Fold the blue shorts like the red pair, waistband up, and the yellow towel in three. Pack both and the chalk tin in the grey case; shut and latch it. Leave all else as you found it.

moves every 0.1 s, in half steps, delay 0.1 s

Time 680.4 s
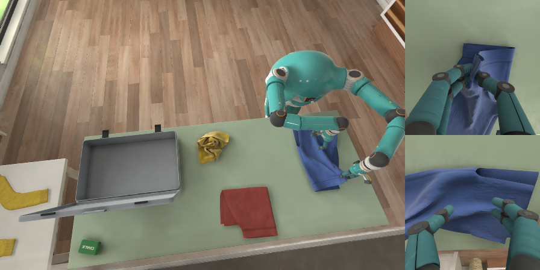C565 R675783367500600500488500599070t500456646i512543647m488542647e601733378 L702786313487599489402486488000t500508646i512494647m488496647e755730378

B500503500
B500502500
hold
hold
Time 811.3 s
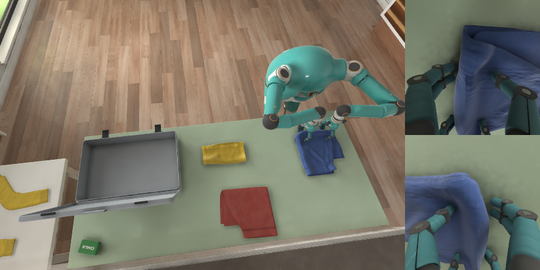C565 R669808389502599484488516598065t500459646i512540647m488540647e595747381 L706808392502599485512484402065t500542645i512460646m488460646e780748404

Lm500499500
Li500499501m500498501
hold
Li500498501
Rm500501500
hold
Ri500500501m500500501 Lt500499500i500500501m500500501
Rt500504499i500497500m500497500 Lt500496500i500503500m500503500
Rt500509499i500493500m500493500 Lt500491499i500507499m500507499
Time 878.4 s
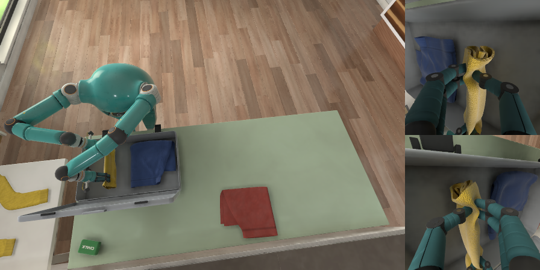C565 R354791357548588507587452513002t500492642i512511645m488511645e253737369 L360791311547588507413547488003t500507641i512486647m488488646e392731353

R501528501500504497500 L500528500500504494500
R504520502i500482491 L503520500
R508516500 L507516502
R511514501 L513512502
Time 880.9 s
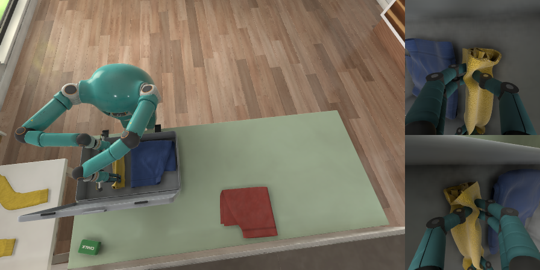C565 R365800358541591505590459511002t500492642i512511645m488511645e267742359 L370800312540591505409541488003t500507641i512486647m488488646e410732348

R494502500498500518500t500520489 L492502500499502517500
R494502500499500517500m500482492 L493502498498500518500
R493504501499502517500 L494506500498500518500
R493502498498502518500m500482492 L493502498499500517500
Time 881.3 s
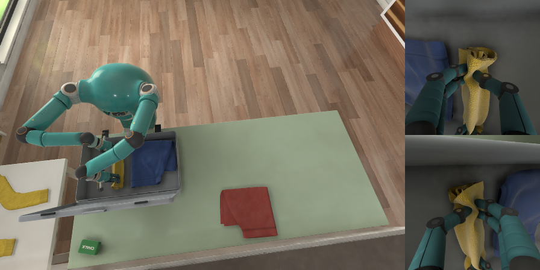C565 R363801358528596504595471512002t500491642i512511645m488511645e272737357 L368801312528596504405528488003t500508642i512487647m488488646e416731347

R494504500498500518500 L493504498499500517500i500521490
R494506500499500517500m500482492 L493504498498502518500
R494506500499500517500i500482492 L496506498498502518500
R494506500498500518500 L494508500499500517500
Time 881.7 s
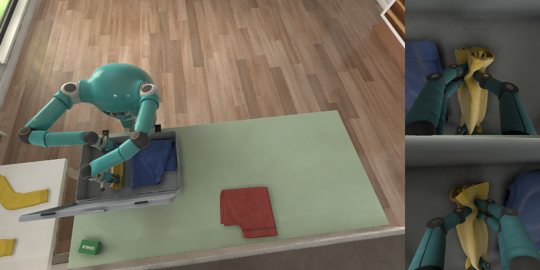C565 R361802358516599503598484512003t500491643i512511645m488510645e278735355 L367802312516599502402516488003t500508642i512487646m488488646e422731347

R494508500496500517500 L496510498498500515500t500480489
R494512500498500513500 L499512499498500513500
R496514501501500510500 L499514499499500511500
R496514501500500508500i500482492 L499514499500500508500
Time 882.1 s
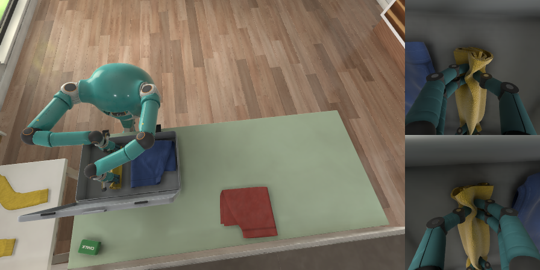C565 R360803358505600500599495512003t500491643i512510645m488510645e284733353 L365803312504600501401504488003t500509642i512488646m488488646e428732346

R497516500501500507500 L499514499
L499512499500500503500
Rt500522487
R494512500500502503500
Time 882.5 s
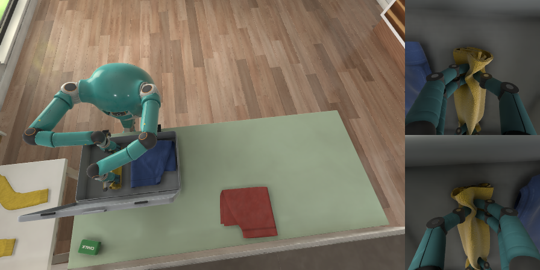C565 R360804358501600501599499513002t500490643i512510645m488510645e286733353 L365804312500600500401500488004t500509642i512488646m488488646e430733347

hold
hold
R494512500501500501500 L500510500501502499500
R494508500501500499500 L501506499502502496500
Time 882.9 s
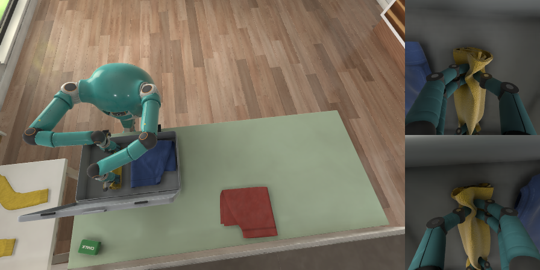C565 R360804358501600500599499512002t500490643i512510645m488510645e286733353 L365804312500600500401500488004t500509642i512488646m488488646e430733347

R494506500502500496500 L503504497500500494500
R497504500502500496500 L504502499500500492500
R501504501502500493500 L507502499502500490500
R504506502502500490500 L510504499502500490500
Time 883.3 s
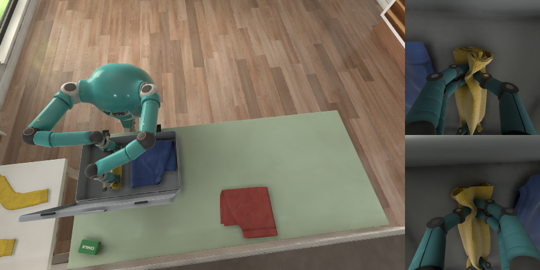C565 R360803358504600501599495512002t500490643i512510645m488510645e284733353 L366803312505600501401505488003t500509642i512488646m488489646e429732346

R508506500502500490500 L513504499501500489500
R510506502502500490500 L516504499501500489500
R511506501500500492500m500482492 L516506499502500490500
R513504502502500493500 L514506501502500490500
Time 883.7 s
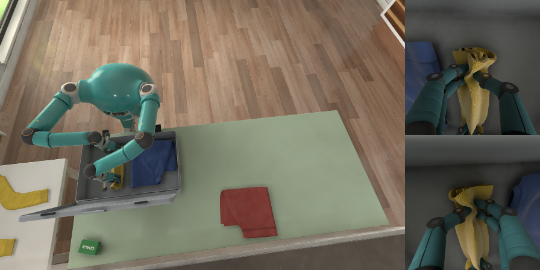C565 R362803358512599502599488512002t500491643i512510645m488510645e282735354 L368803312512599502401512488003t500508642i512487646m488488646e426732346

R514504504502500493500 L513506499500500492500
R514504504502500493500 L513506499500500492500
R515504502502500493500 L514506501
R515506502 L516506499502500496500
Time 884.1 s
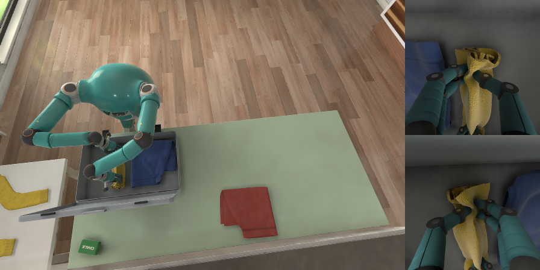C565 R364804358516599502598484512002t500490643i512510645m488509645e281736354 L371803313517598502402517488003t500508642i512487646m488488646e425731346

R515506502502500496500 L517506498e504494502
R518506502500500494500e506500498 L516506499499500496500
R518506502i500482491 L514506498499500496500
R515506502 L514504498
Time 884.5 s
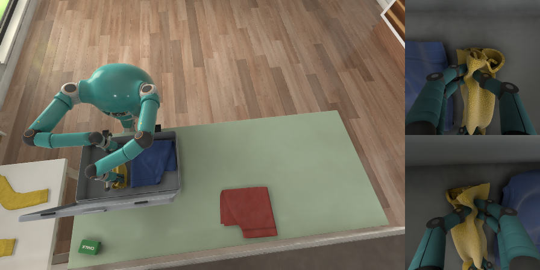C565 R367804359518598502598482512002t500491643i512510645m488510645e283737353 L373804313519598503403519488003t500508642i512487646m488488646e426730347

R513508502502500496500 L514506498500500497500
R511508501 L511506498
hold
L509506498500500497500
hold
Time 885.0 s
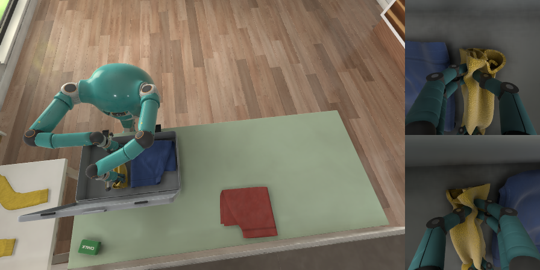C565 R368804359519598503597481512002t500491643i512510645m488510645e284737353 L375804313520598503403520489003t500508642i512487646m488488646e427730347

hold
R506500500 L506500498
R506494500 L504494496
R504488499 L503488495500498500500
R500484497500500500500 L499482496
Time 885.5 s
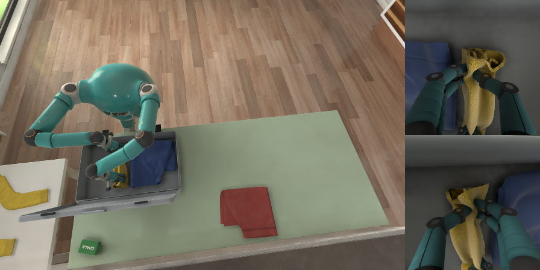C565 R369803359519598503597481512002t500491643i512510645m488510645e284736353 L375803313520598503403520488003t500508642i512487646m488488646e427730347

R496478498 L495478497499500501500
R493476498499500501500 L489476497499500501500
R489476499 L486476496
R485478498 L482478498
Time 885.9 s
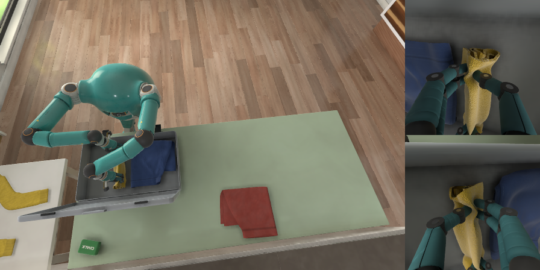C565 R368799358518598502598482512002t500491643i512510645m488510645e283734353 L373798312519598502403519488003t500508642i512487646m488488646e427728347

R480482496 L479482497
R479484497 L477486499
R479488497 L479488497
R479490497 L480490496
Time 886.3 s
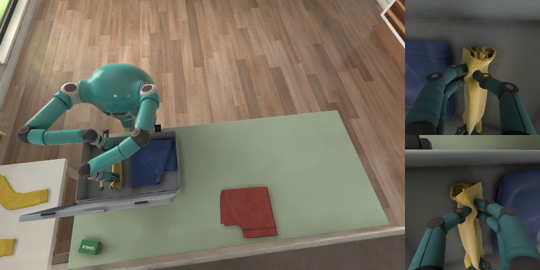C565 R363795358518598502598481512002t500491643i512510645m488510645e279732355 L369795312519598502403519488003t500508642i512487646m488488646e423727348

R483494499 L485494498
R489496499 L489496499
R494498500 L493498498
R497500500
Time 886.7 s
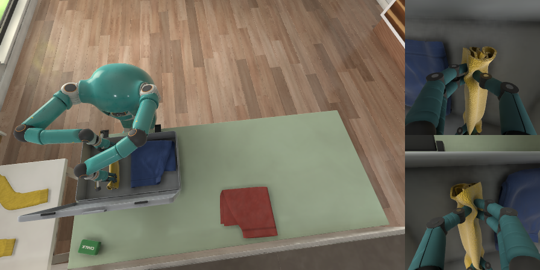C565 R360793357518598502597481512002t500491643i512510645m488510645e275731357 L366793311519598502403519488003t500508642i512487646m488488646e419727348

hold
hold
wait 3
R501500501500500506500 L503500500500500506500
R503500500498500510500 L503502500498500510500
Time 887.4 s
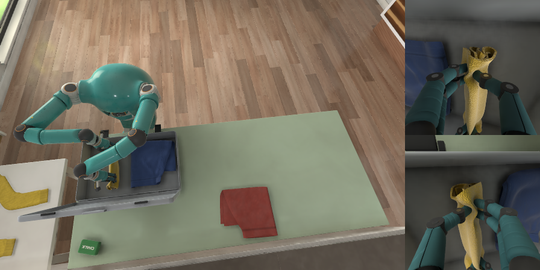C565 R360793357518598502598482512002t500491643i512510645m488510645e275731357 L366793311518598502403519488003t500508642i512487646m488488646e419727348

R504500502499500514500 L504502502498500515500
R504502502499500517500 L503502503498500518500
R504504502497500521500e547478490 L504504502497500521500i500521490
R503504500497500524500 L503506500497500524500
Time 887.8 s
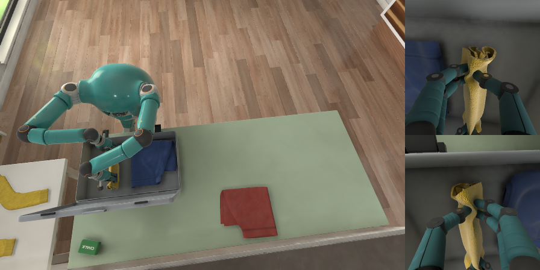C565 R360794358507600501599493513002t500491643i512510645m488509645e281729355 L366794312507600500401507487003t500508642i512488646m488488646e426727348

R503504500497500524500 L503506500499500525500
R503504503497500524500 L504506502497500524500
R503506503496500525500 L503506503497502524500
R504506502496500525500 L501508501496502525500
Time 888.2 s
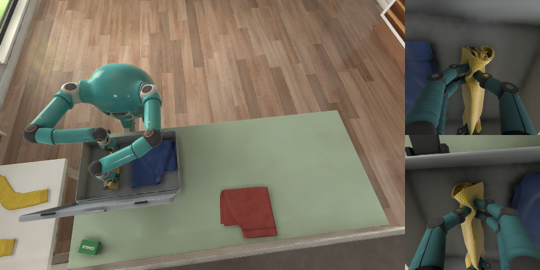C565 R360795358488599499599512513002t500490643i512509645m488509645e292726353 L366795312489599498402488487004t500509643i512488646m488489646e437729348

R503508500497500524500t500523487 L503508500497500527500
R503508500497502524500 L503510500499500525500
R500510500497502524500 L500510500497500524500
R499512501497500524500 L500512500497500524500
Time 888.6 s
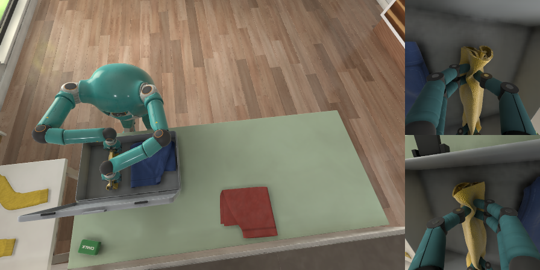C565 R361796358470595497595530512002t500490644i512509645m488509645e304725352 L366796312470595496405470488004t500509643i512488646m488489645e448733350

R497512500496500522500 L497512500497500521500e533516510
R496510498496500520500m500483492 L494512500496500520500
R489510499498500513500 L490512498498502513500
R484510501500500506500 L486512496500502508500m500519491
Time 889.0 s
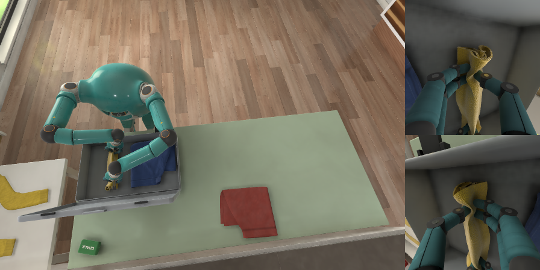C565 R359799357456590494589544511002t500490644i512509645m488508645e314725352 L365799312456590494411456489003t500510643i512489646m488489645e455737352

R482510498500500503500 L480508496
R482508498500500503500 L482508498500500503500
R482508498 L482506498
R480508499500500500500 L482506498
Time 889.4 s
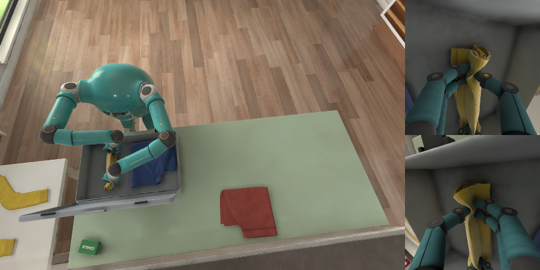C565 R355800357454589494588546511002t500490644i512509644m488508645e312726352 L361801311453588494412453489003t500510643i512489646m488489645e454739351

R480506499 L482506498500500497500
R482506498500500497500 L482508498
R482506498502500493500 L479506497500498494500
R480506499502500490500e459494502 L480504496501498489500
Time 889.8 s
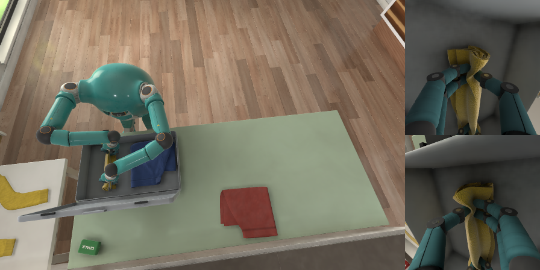C565 R352802356456589494589545511002t500490644i512509644m488508645e308727352 L357802311455589494412455489003t500510643i512489646m488489645e450740350

R479506497501500489500 L479504497501500486500
R480506499501500489500 L482504498501500489500
R485504498502500490500 L486502496500500492500
R487504498502500493500 L490504498502500493500
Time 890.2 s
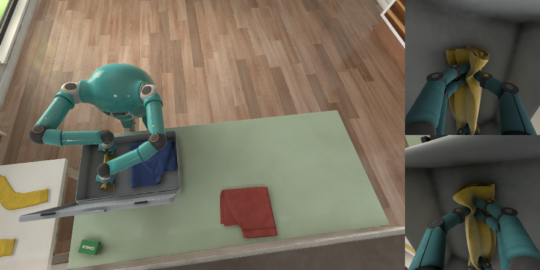C565 R348803356464593495592536512002t500490644i512509645m488508645e299726352 L354803310463593495408463488003t500509643i512489646m488489645e442739348

hold
L496502498
hold
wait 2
R494502500t500517491i500488495m500488495 Lt500485492i500514494m500514494
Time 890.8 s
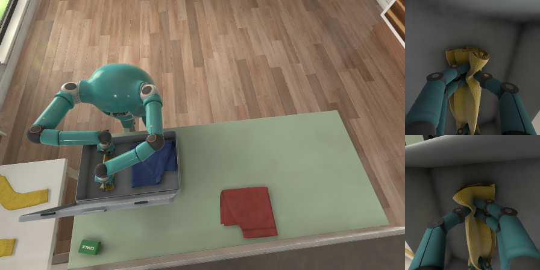C565 R347803356466594495593534512002t500490644i512509645m488508645e296726352 L353803310466594496407465488003t500509643i512489646m488489646e439738347

Rt500505498i500498499m500499499 L496500498t500497499i500504498m500504498
R494502500t500494501i500506501m500507501 L494500500t500506502i500496501m500496501
R494502500t500493502i500507502m500508502 L494500500t500508503i500496501m500495501
Rt500492501i500508502m500509502 Lt500509502i500494501m500493501
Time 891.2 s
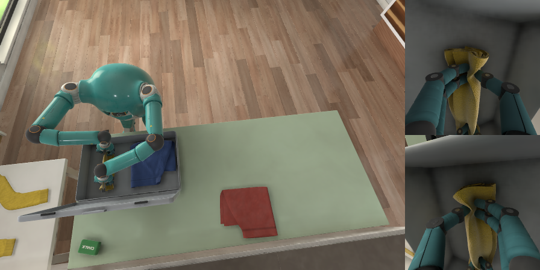C565 R346803356466594495593534512008t500486645i512512645m488511645e295726353 L352803310465594496407465488010t500513645i512486646m488487646e438738347

R497500500t500493501i500509502m500509502 L497500500t500508501i500494500m500493500
R494498500t500493500i500511502m500510502 L496500498t500507500i500494500m500493500
R494498500t500496500i500512502m500511502 L494500500i500493500m500492501
R496500498i500512501m500511501 L494500500i500492500m500491501
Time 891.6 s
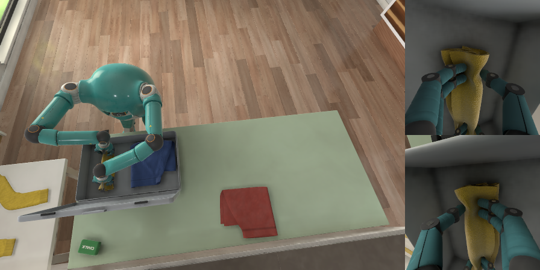C565 R345802356466594496593534512024t500477646i512518646m488519646e294726353 L351802310465594496407465488025t500523646i512481646m488481646e437738347

R497500500t500498500i500511501m500511501 L496498498i500492500m500491501
R497500500t500497500i500511501m500511500 L496498498t500503499i500491500m500490500
R496498498t500497500i500510501m500510500 L496498498i500492500m500492500
R496498498t500497499i500509500 L496498498t500503500i500493500m500493500
